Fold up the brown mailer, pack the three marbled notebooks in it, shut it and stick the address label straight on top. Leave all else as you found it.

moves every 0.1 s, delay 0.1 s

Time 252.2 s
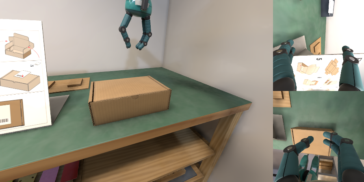C524 R496502358485598508590511542025t500478645i512520647m488520647e564466311 L336515298480548585493412548126t500575646i512426646m488426646e370453185 E480525

L531500510
L526500508
L521500507
L511500504
L504500501
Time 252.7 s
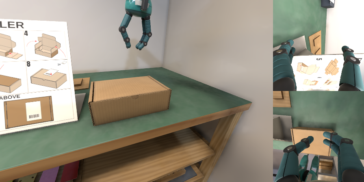C524 R496502358485598508590511542025t500478645i512520647m488520647e564466312 L348515302481548586493412548126t500575646i512426646m488426646e369455185 E480525

hold
hold
hold
L494494487499500500500t500492500i500509500m500509500
L490488474498499499500t500488500i500513500m500512500
L495484470497499498500t500489500i500512500m500511500
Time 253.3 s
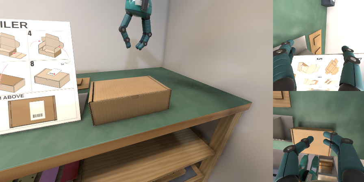C524 R496502358485598508590511542025t500478645i512520647m488520647e564466311 L346514298481549585493413549121t500570646i512431647m488432647e371452180 E480525

L503486473495499497500t500492500i500511500m500511500
L508486476495499497500t500494500i500512500m500511500
L515486475493498496500t500495499i500512500m500511500
L525482472490497494500t500494499i500511500m500511500
L537482478488497492500t500493500i500512500m500512500
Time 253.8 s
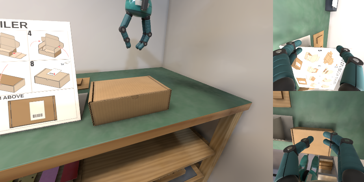C524 R496502358485598508590511542025t500478645i512520647m488520647e564466311 L352504282481560578484420558088t500556646i512452647m488451647e375446166 E480525

L546488492486497491500t500492500i500512500m500512500
L550493504485496490500t500491500i500512500m500512500
L552496510485495490500t500491500i500512500m500512500
L551498512486495491500t500491500i500512500m500512500
L551498512486495491500t500491500i500512500m500512500
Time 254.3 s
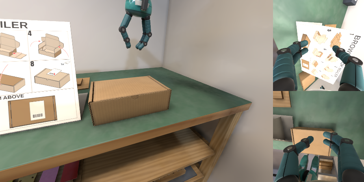C524 R496502358485598508590511542025t500478645i512520647m488520647e564466311 L378501282488580558467441574057t500543646i512469647m488469647e374444174 E480525

L551497512485496490500t500489500i500513500m500513500
L551497512485496490500t500488500i500506500m500506500e498493549
L551498512486495491500t500488500i500505500m500506500e502491550
L550498512486495491500t500487500e507489551
L550500512485496491500t500495499i500505499m500505499
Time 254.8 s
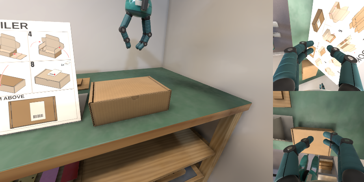C524 R496503358485599508590510542025t500478645i512520647m488520647e563466312 L406500288499594534452470582028t500526646i512481647m488481647e374440201 E480525

L550497513486496491500t500484494i500513495m500514495
L551497512486496490500t500497499i500502499m500502499
L551498511486495490500t500490497i500506498m500506498
L539499509490496493500t500503503i500493503m500493503
L519500505495499496500i500494502m500494502
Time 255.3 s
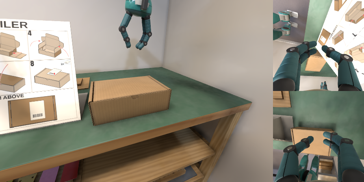C524 R496502358485598508590511542025t500478645i512520647m488520647e564465312 L430499293512599512443497582010t500515643i512488644m488488645e382439225 E480525

hold
hold
hold
hold
hold
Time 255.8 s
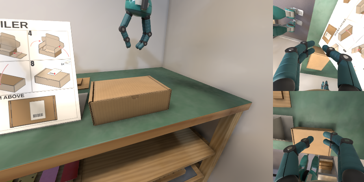C524 R496502358485598508590511542025t500478645i512520647m488520647e564466312 L433499294514598510443500582020t500519646i512482647m488482647e382439226 E480525

L500500501
hold
hold
hold
Re501495500
Re503488499
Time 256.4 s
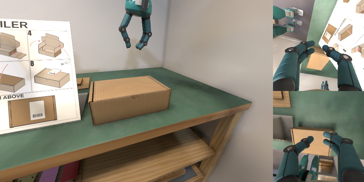C524 R496502358485598508590510542025t500478645i512520647m488520647e564465312 L433499294514598510443500582020t500519646i512482647m488482647e382439226 E480525

Re504482498 L500499500
Re503480498
Re503481498
Re502482498
R500500500e501481497
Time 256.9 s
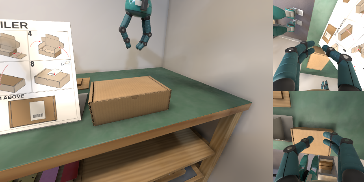C524 R496502358485598508590510542025t500478645i512520647m488520647e565455310 L433499294514598510443500582020t500519646i512482647m488482647e382439226 E480525

Re500481496
R494499498499502504500
R482496495497505511500
R472494492494508517500
R467489490493509521500
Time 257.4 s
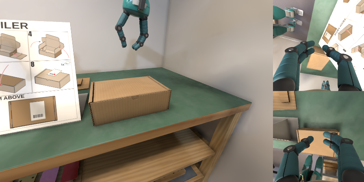C524 R487500356468595505590529533026t500478645i512520647m488521647e566452310 L433499294514598510443500582020t500519646i512482647m488482647e382439226 E480525

R467486489491510522500
R467481488490511523500
R467478488487512523500
R468474489485513524500
R470470489483514524500
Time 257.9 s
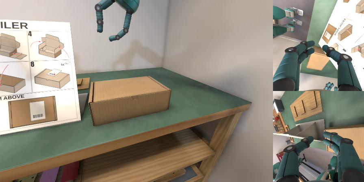C524 R470489350435576497575565507026t500478645i512520647m488521647e570458310 L433499294514598510443500582020t500519646i512482647m488482647e382439226 E480525

R473467490481514524500
R476463492478514525500e508510501
R480461495476514525500
R484459498474514524500
R488455501472514524500
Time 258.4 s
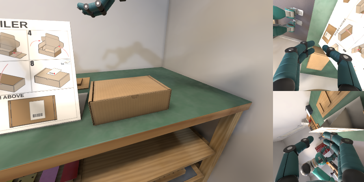C524 R458468347407538495536584459026t500478645i512520647m488521647e573463311 L433499294514598510443500582020t500519646i512482647m488482647e382439226 E480525

R492457505471513524500
R497457510469513525500
R502458513468513525500
R507459517467512525500
R511462520466511525500
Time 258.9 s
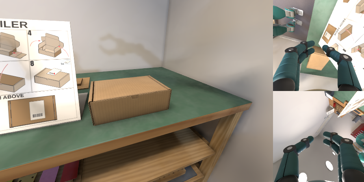C524 R457443353401493510488550414026t500478645i512520647m488521647e577469310 L433499294514598510443500582020t500519646i512482647m488482647e382439226 E480525

R515469524466510524500
R518475526466510523500
R521482528465509522500
R523488528466509521500
R524497529466509520500
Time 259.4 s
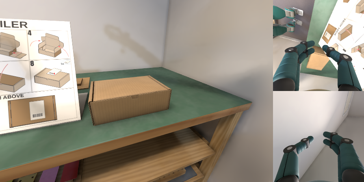C524 R468431367414469540465480409026t500478645i512520647m488521647e581471309 L433499294514598510443500582020t500519646i512482647m488482647e382439226 E480525

R523505528466509519500
R524512528467510517500
R524518526467510515500e507501498
R525524524467511515500e506502498 Le501496499
R525529521468511514500
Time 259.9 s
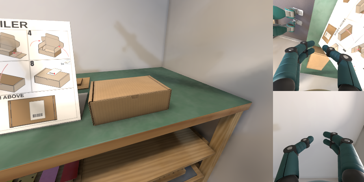C524 R481438383433480571468421447026t500478645i512520647m488521647e585471308 L433499294514598510443500582020t500519646i512482647m488482647e382438226 E480525

R525531517470512513500
R525534513471512512500
R524534509472512511500
R523533506474513511500
R522532502477513510500 L500500500
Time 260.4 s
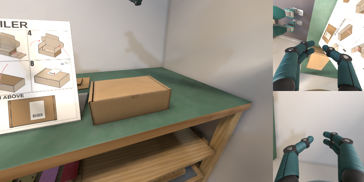C524 R495457389452509587484401501026t500478645i512520647m488521647e587473307 L433499294514598510443500582020t500519646i512482647m488482647e382438226 E480525

R518525500482510507500e503501499
R509513500491505503500
hold
hold
hold
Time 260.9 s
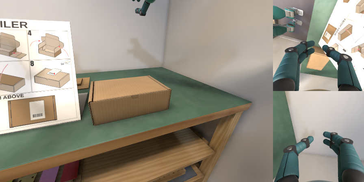C524 R500464389459521589491402519026t500478645i512520647m488521647e588474307 L433499294514598510443500582020t500519646i512482647m488482647e382438226 E480525

R500499500500500500500
hold
B500501501
B501502501
R500500500 B501504502
B501507502
B502509502
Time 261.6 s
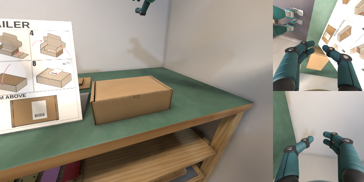C524 R500464389459521589491402519026t500478645i512520647m488521647e588474306 L433499294514598510443500582020t500519646i512482647m488482647e382438226 E480525

B502511503
B502513504
B503514504
B504516505
B504518505
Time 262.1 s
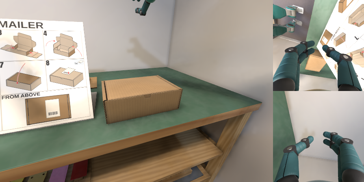C524 R500464389459521589491402519026t500478645i512520647m488521647e588474307 L433499294514598510443500582020t500519646i512482647m488482647e382438226 E480525

B504520506
B504522506
B504524507
B505525507
B505526508
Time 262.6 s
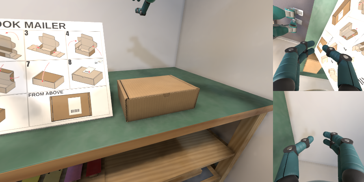C524 R500464389459521589491402519026t500478645i512520647m488521647e588474307 L433499294514598510443500582020t500519646i512482647m488482647e382438226 E480525

B505528508
B506530509
B506531509
B506532509
B506533510
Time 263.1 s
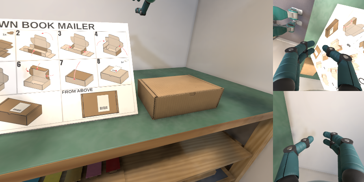C524 R500464389459521589491402519026t500478645i512520647m488521647e588474307 L433499294514598510443500582020t500519646i512482647m488482647e382438226 E480525

B507534510
B507536510
B507537511
B507538511
B507538511
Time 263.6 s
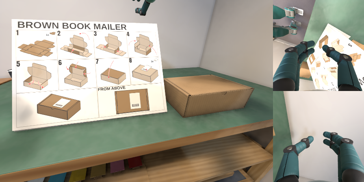C524 R500464389459521589491402519026t500478645i512520647m488521647e591474307 L433499294514598510443500582020t500519646i512482647m488482647e385438227 E480525

B508539511
B508539512
B508540512
B507541512
B507541512
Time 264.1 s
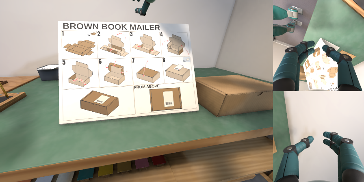C524 R500464389459521589491402519026t500478645i512520647m488521647e588474306 L433499294514598510443500582020t500519646i512482647m488482647e382438226 E480525

B508541512
B508541512
B508542512
B508541512
B508541512
